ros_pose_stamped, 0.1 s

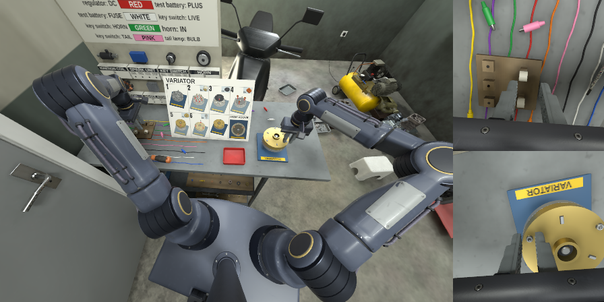R 504 -132 111, 0 0 -100, -11 99 0, 17. L 403 584 93, 0 0 -100, -95 -31 0, 28. Base. Head 17 59. Camera 39 21 676, 50 15 -85, 29 -96 0
right_pose: {position: {x: 0.5044, y: -0.1320, z: 0.1106}, orientation: {x: 0.057, y: -0.998, z: -0.001, w: 0.001}}
right_gripper: {position: 0.0169}
left_pose: {position: {x: 0.4026, y: 0.5835, z: 0.0925}, orientation: {x: 0.809, y: -0.588, z: 0.002, w: 0.001}}
left_gripper: {position: 0.0284}
base: {forward: 0.0000, left: 0.0000, turn_left: 0.000}
head: {pan: 0.293, tilt: 1.022}

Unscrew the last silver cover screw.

right_pose: {position: {x: 0.5045, y: -0.1316, z: 0.1109}, orientation: {x: 0.040, y: -0.999, z: 0.000, w: 0.001}}
right_gripper: {position: 0.0220}
left_pose: {position: {x: 0.4026, y: 0.5834, z: 0.0927}, orientation: {x: 0.809, y: -0.588, z: 0.003, w: 0.001}}
